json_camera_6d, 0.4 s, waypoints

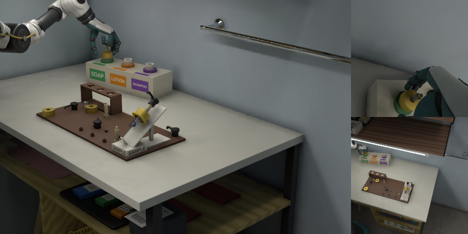R -269 -246 2204, -1 94 35, 95 -10 29, 47, tips 14 17 124, 24 77 125, 6 81 126, -10 42 60, -22 40 54. Base. Camera 1469, 0 -94 -35
{"arm": {"position": [-0.269, -0.246, 2.204], "rotation": [-0.310, -0.334, 0.890, 0.951, -0.104, 0.292], "gripper": 0.047, "thumb": [0.014, 0.017, 0.124], "index": [0.024, 0.077, 0.125], "middle": [0.006, 0.081, 0.126], "ring": [-0.010, 0.042, 0.060], "little": [-0.022, 0.040, 0.054]}, "base": [0.000, 0.000, 0.000]}

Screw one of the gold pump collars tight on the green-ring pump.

{"arm": {"position": [-0.264, -0.235, 2.175], "rotation": [-0.340, -0.333, 0.880, 0.941, -0.113, 0.320], "gripper": 0.046, "thumb": [0.015, 0.017, 0.124], "index": [0.024, 0.077, 0.125], "middle": [0.007, 0.077, 0.125], "ring": [-0.010, 0.040, 0.065], "little": [-0.021, 0.039, 0.059]}, "base": [0.000, 0.000, 0.001]}
